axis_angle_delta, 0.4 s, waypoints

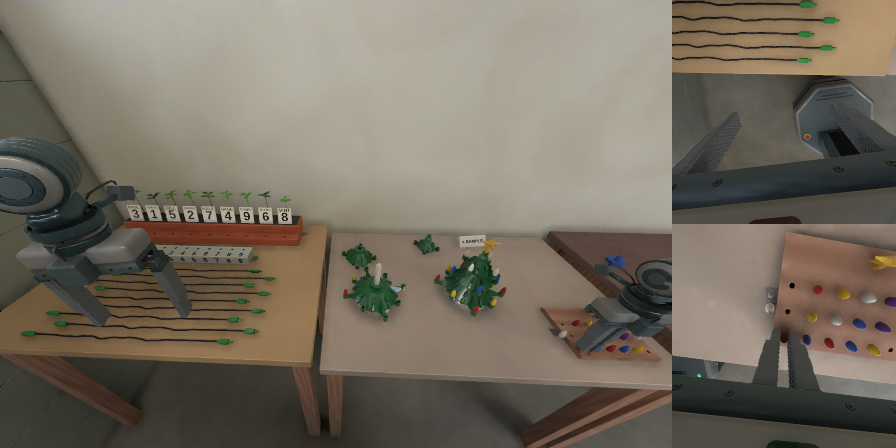R 352 -697 780, 0 0 -100, -16 -99 0, 12. L 416 300 1014, 0 0 -100, 0 -100 0, 128. Base. Camera 140 -12 1372, 81 -10 -58, -12 -99 0

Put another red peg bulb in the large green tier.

right position: 2.2 5.1 5.6; rotation: -0.33 -0.95 0.02 0.1; gripper: 1.1
left position: 0.0 0.0 0.0
base: 0.0 0.0 0.0
